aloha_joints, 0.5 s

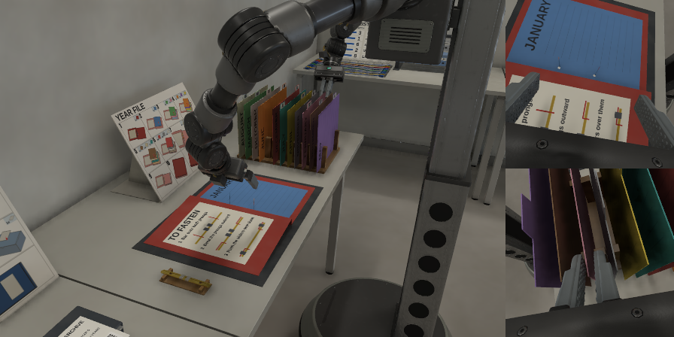R joints 75 72 -122 106 -27 22 32, 349 -349 206, -3 67 -74, 100 -1 -4, 12. L joints 68 59 -122 86 -17 31 -149, 415 338 145, -1 -70 -71, -100 1 0, 110. Torso joints 914. Base. Camera -40 1306 690, 35 -83 -43, -92 -39 1
[1.179, 1.027, -2.124, 1.509, -0.296, 0.544, -2.599, 1.00, 1.309, 1.258, -2.123, 1.853, -0.475, 0.379, 0.550, 0.11, 0.914, 0.000, 0.000, 0.000]

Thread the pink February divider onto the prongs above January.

[1.178, 1.027, -2.124, 1.509, -0.295, 0.545, -2.600, 1.00, 1.340, 1.281, -2.104, 1.917, -0.503, 0.357, 0.580, 0.00, 0.914, 0.000, 0.000, 0.000]
